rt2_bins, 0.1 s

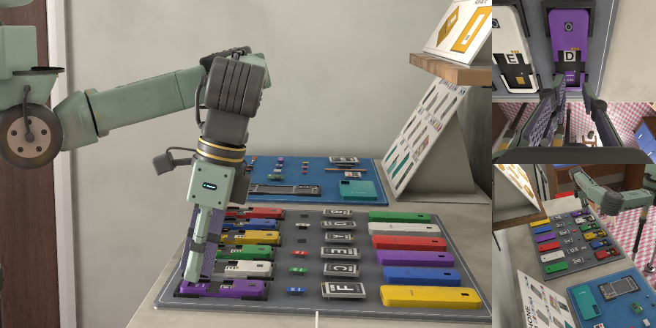R 517 -276 48, -21 3 -98, -14 -99 0, 25. Base. Camera 551 -1239 369, 3 98 -19, 100 -3 1

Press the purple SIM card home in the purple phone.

0 126 126 128 130 141 128 203 128 128 128
